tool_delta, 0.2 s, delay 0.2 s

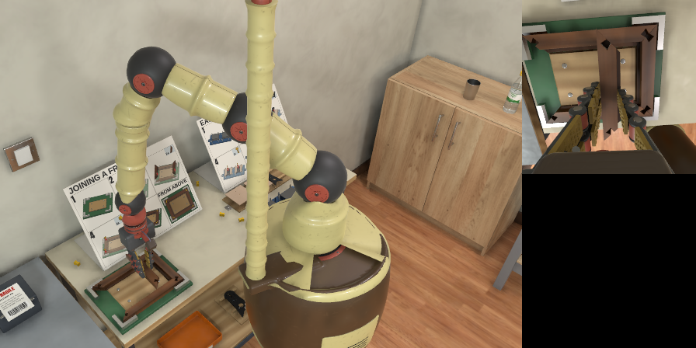R -326 1202 1000, 1 100 0, 73 -1 69, 23. Base. Camera 1299, 2 64 77, 100 -3 0

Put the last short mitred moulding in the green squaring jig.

R502391510501500496490
